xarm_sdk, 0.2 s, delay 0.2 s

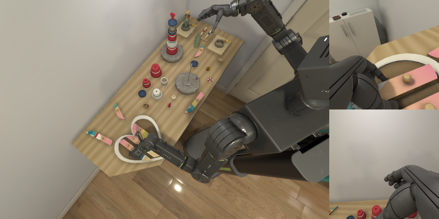R 556 -16 1268, -12 77 -62, 97 21 7, 81, tips 13 -10 103, 18 89 104, 3 90 105, -11 90 102, -24 88 86. L 255 586 857, 42 21 -88, 50 -87 2, 24, tips 12 -14 105, 13 -65 106, 5 -37 60, -8 -34 51, -18 -33 48. Base. Camera 80 424 1792, 32 -13 -94, -45 -89 -3
right.set_servo_cartesian([555.8, -16.2, 1268.3, 173.3, -51.1, 107.4])
right.set_gripper_position(850)
right.move_thumb(12.6, -10.4, 103.3)
right.move_index(17.7, 89.0, 104.3)
right.move_middle(3.3, 89.6, 105.3)
right.move_ring(-10.5, 89.9, 102.2)
right.move_little(-23.6, 87.9, 85.8)
left.set_servo_cartesian([255.3, 586.3, 856.9, 178.5, -27.8, 30.4])
left.set_gripper_position(258)
left.move_thumb(12.2, -13.9, 104.7)
left.move_index(13.1, -65.2, 105.9)
left.move_middle(5.2, -36.8, 60.3)
left.move_ring(-8.4, -33.8, 51.4)
left.move_little(-18.0, -33.1, 48.0)
base.move(0.0, 0.0, 0.0)

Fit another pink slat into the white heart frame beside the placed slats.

right.set_servo_cartesian([555.6, -15.9, 1268.4, 173.3, -51.1, 107.4])
left.set_servo_cartesian([256.9, 584.3, 862.0, 162.3, -26.6, 37.9])
left.set_gripper_position(256)
left.move_thumb(12.1, -14.3, 104.7)
left.move_index(13.1, -65.3, 105.9)
left.move_middle(5.2, -37.0, 61.7)
left.move_ring(-8.4, -34.6, 54.9)
left.move_little(-17.5, -33.0, 48.5)
